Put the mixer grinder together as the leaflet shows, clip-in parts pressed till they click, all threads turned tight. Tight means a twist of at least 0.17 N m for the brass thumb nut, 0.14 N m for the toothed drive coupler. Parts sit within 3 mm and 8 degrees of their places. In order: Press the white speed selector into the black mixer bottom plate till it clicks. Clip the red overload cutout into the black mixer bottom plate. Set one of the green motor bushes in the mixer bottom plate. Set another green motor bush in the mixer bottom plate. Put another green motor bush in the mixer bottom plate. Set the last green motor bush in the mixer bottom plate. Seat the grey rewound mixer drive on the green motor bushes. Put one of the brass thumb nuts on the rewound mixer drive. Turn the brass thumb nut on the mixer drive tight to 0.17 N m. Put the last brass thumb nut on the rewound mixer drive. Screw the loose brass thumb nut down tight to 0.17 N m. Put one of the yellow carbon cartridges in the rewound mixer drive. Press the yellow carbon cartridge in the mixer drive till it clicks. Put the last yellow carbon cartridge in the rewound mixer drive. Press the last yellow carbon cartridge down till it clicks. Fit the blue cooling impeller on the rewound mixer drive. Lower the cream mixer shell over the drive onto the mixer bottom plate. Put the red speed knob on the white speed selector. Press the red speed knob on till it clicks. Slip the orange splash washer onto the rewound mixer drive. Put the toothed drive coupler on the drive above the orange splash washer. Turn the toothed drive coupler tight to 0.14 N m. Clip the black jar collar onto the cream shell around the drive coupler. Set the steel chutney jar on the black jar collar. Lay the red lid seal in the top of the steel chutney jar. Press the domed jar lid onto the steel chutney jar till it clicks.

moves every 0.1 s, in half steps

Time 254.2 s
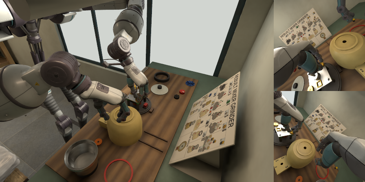C538 R475607349500600500600500502028t522534653i533582655m509582655e343588329 L498623398501600501423500564004t521455653i534429655m509432653e495533524

L501512503500584504500m501491504e500482548
L499512502499552502500m501491505e499488527
L499512502499522502500i499502500m501491505
Lt501500500m501490505
Lm501490505
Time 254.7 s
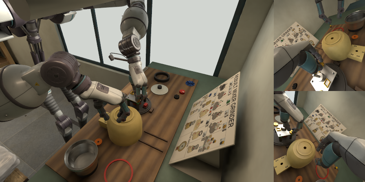C538 R475607349500600500600500502028t522534653i533582655m509582655e343588329 L498623398501600500453500589004t520455653i534428655m509431653e495529530

Lm501490506
L499506502i500503500m501489506
L497496501
L498494499502480501500i500502499m501489505e500516500
L499496497500446500500
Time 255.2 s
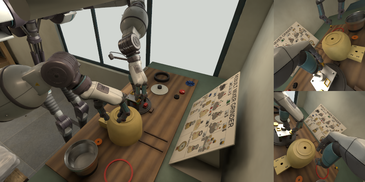C538 R475607349500600500600500502028t522534653i533582655m509582655e343588329 L498622399500600500453500588006t521455653i534430656m509427656e495530531

L499500497498418499500i500500499m500498500
L497500496498404499500i500498500m499507496e499524436
L497500496499400497500m499508496
L497498496502400497500e493514402
L497500496502400497500m500503499
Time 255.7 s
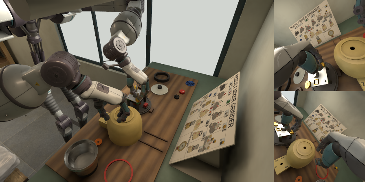C538 R475607349500600500600500502028t522534653i533582655m509582655e343588329 L498622398499600499403500525005t521454653i533429654m509428655e494537516

L497500496501398498500e483522394
L499502497501398498500
L499502497503400499500e475506397
L499508497504418500500e476484411
L500510496504454497500e484480443
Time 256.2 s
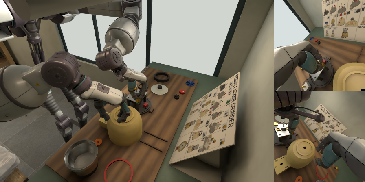C538 R475607349500600500600500502028t522534653i533582655m509582655e343588329 L498622398500600498416499445005t521454653i533429654m509429655e490540493

L500514500503502499500e497490489
L498514503502552501500e511482534
L498512503502586501500m500499501e520476566
L498510503500600500500e522484588
L499510502499602502500m500496502e521488599
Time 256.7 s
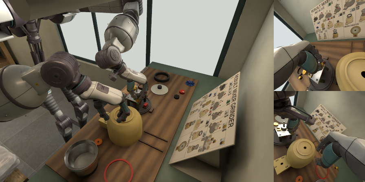C538 R475607349500600500600500502028t522534653i533582655m509582655e343589329 L497623398501600500402501483003t522454653i533429654m509433652e492535501

L501510503499604502500m500495503e518484604
L500510504499604502500t498502501m501494504e514484602
L500510504499604502500e510486597
L500510504501602503500m501493504e505486585
L500512504501598503500i500501500m501492504e501482567
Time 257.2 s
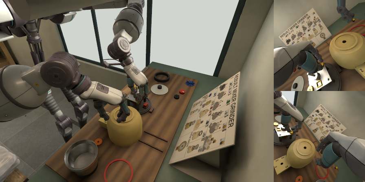C538 R475607349500600500600500502028t522534653i533582655m509582655e343589329 L498623398501600501424500564004t521455654i534428655m509432653e495530523

L501508503499584502500m501492505e498462540
L501498503498552503500i500502500m501491505e496462519
L499492502499510502500
L500494500499464502500t501499499m501491504
L499498497498432499500m500495502e502520471
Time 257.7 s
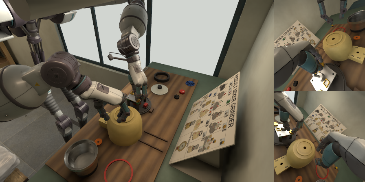C538 R475607348500600500600500502028t522534653i533582655m509582655e343588329 L498622399500600501445499583008t521455654i534430655m510425657e494525528

L499500497498412499500m500498501
L497498496499402497500m499503498e496516425
L497498496501400498500i500499500m499506497e492514411
L497498496501400498500e488514402
L497502496501400498500
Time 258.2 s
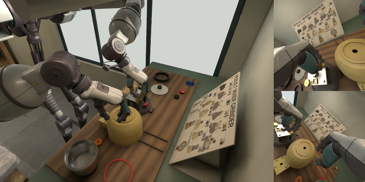C538 R475607349500600500600500502028t522534653i533582655m509582655e343588329 L498622398499600499401499517005t521454653i534429655m509428655e494530511

L499500497502398497500e482528401
L499500497504398497500
L499504497503404499500e476536411
L497512496503436499500
L499516497503476499500
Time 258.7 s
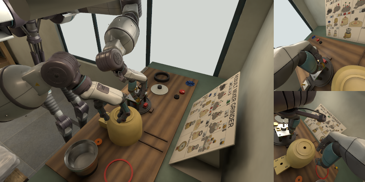C538 R475607348500600500600500502028t522534653i533582655m509582655e343588329 L498622398500600499419500441005t521454653i534429655m509429655e489538491

L499514502503528499500
L499512502502572501500e516476550
L499512502501596503500e522480579
L499510502501602503500m501498502e522484595
L498510503499604502500t499501501e520486600
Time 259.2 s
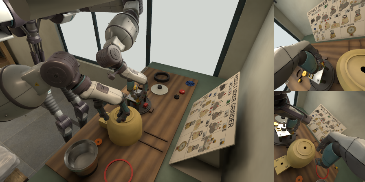C538 R475607349500600500600500502028t522534653i533582655m509582655e343588329 L498623398501600501402501482003t523454653i534429655m508432653e492534503

L499510502499604502500m501496503e516482603
L498510503499604502500t498502501i500501500m501495503e511484600
L498512503499602502500e507486591
L498512503498598503500m501494504e503486580
L499512502500594504500t498502500e502482558
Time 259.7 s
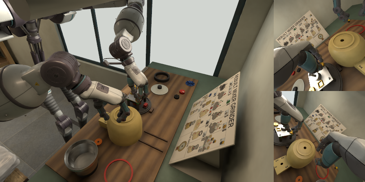C538 R475607349500600500600500502028t522534653i533582655m509582655e342588329 L498623398501600501429500570004t521455654i534428655m509432653e495528524

L499512502498570503500m501493504e499484534
L499512502499536502500t500501500i499502499m501492504e500494516
Lt501499500
Lm501491505
Li500502499
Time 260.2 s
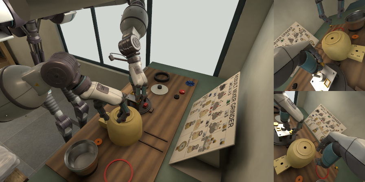C538 R475607349500600500600500502028t522534653i533582655m509582655e343589329 L498623398501600500453500588005t521455653i533429655m509432653e495526529

L497510501m501490505
L497502501
L497494501501494503500m500489505
L498494499499464502500e502524497
L499496497500430500500i499503499
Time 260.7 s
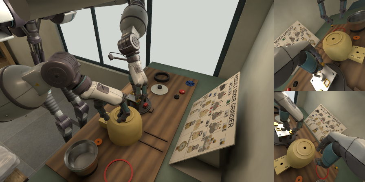C538 R475607349500600500600500502028t522534653i533582655m509582655e343588329 L498622399500600500445500584008t521455653i534430654m509423658e495527529

L497502498498410499500i500500501m500502499e501534450
L497496496499402497500i500499501m500507497
L497498496501400498500m500507497e493516409
L497502496501398498500
L500500496502400497500m500502499e484520397
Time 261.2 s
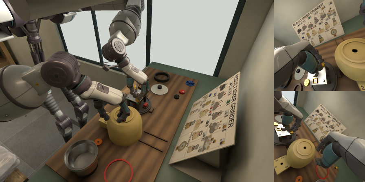C538 R475607349500600500600500502028t522534653i533582655m509582655e343588329 L498622398499600499401499516006t521455654i533430655m509428655e494534512

L497500496504400497500
L499500497503400499500e477530402
L498508499503404499500e477528409
L499510497504434497500e482512435
L499516497503474499500e491504467
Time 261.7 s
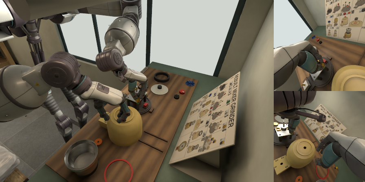C538 R475607348500600500600500502028t522534653i533582655m509582655e343588329 L498623398500600499419500441005t521455654i533430655m509429655e489540492

L500514500503528499500e504488514
L499514502500572500500e516476550
L497512501502598501500e522468576
L499512502501602503500m500497502e521470590
L501510503501604503500e519474598
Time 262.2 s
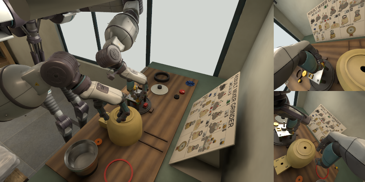C538 R475607349500600500600500502028t522534653i533582655m509582655e343588329 L498623398501600501400501491003t522454653i533429655m509432653e492534503

L500510504499604502500m500496503e516478603
L500512504499604502500m501495503e512484598
L500512504499602502500t498501500m501494504e507486593
L500512504500600504500e503486577
L500512504500596504500i500500499m501493504e499470555
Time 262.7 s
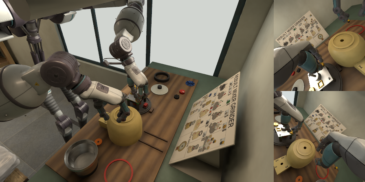C538 R475607349500600500600500502028t522534653i533582655m509582655e343588329 L498623398501600501429500570004t521454653i534429655m509432653e495527524

L501504503498568503500e498462529
L499494502499532502500m501492504
L498494499499484502500t501500500i500502500m501492505e503526511
L498494499500442500500m501492504e505566498
L497500501498412499500i500501500m500500499
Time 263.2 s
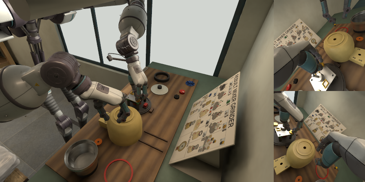C538 R475607348500600500600500502028t522534653i533582655m509582655e343588329 L497622398500600501438499579007t521455653i534430654m510425657e495528528

L500500500498400499500m499503498e498538437
L498498495499398497500m499504498
L498498495501400498500m499503499e490516403
L496504495503400499500m500502499e487520396
L499500497502400497500e482508394
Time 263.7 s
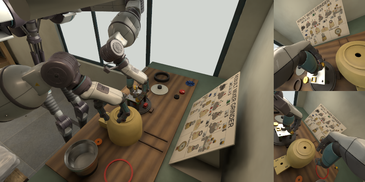C538 R475607348500600500600500502028t522534653i533582655m509582655e343588329 L497622398499600499400499504005t521455653i534430654m509429655e494536510

L500500496502400497500e478514396
L499502497504400497500
L498510499504422500500e480552434
L499516497503460499500
L502518501503514499500
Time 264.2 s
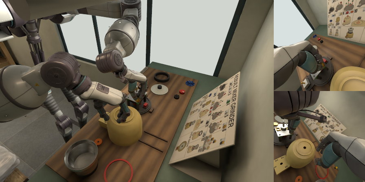C538 R475607348500600500600500502028t522534653i533582655m509582655e343588329 L498623398500600499421500439005t521455653i534430654m509430654e489543492

L499512502500562500500
L499512502500592500500e522468572
L499512502501602503500m500498502e523464586
L499512502501604503500t498501500m500497502e519468593
L499512502501602503500m501496503e516476598
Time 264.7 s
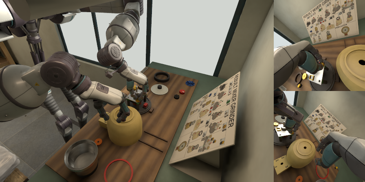C538 R475607349500600500600500502028t522534653i533582655m509582655e343588329 L498623398501600500400501504003t523454653i534430654m509432653e493536507

L498512503499602502500e512482598
L498512503499604502500t497501500m501495503e509486594
L498512503499602502500m501494504e504486583
L498512503500596504500t498501500m501493504e501482564
L498512503500578504500m501492504e499480543
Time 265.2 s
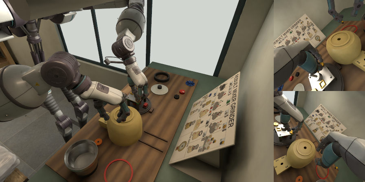C538 R475607349500600500600500502028t522534653i533582655m509582655e343588329 L498623398501600501437500578004t520455653i534428655m509432653e495530527

L499512502498546503500t500501500m500492504
Lt501500500m500492505
Lm500492505
Li499502500m501491505
hold
L500504500t501500500m501490505
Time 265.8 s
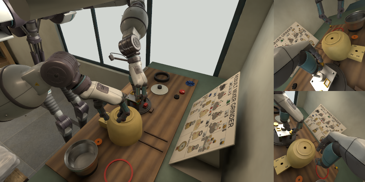C538 R475607349500600500600500502028t522534653i533582655m509582655e343588329 L498623399501600500454500589004t521455653i533429655m509431654e495528530

L500496500502498501500i500501500
L498494499500472500500m501490505e501518498
L498496499500440500500m501491504
L497500498500414500500m500500499
L497498496499404497500i500500499m500506496e498520430
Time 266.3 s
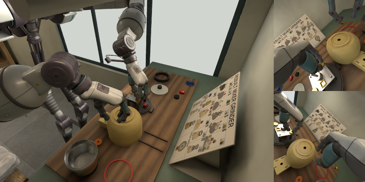C538 R475607349500600500600500502028t522534653i533582655m509582655e343588329 L498622399499600500426499567009t521455653i533430655m510422658e495533527

L497500496499400497500m499507496
L497500496501400498500i500499500e491516401
L497502496501400498500
L500500496502400497500m500501500e482524396
L499502497504398497500
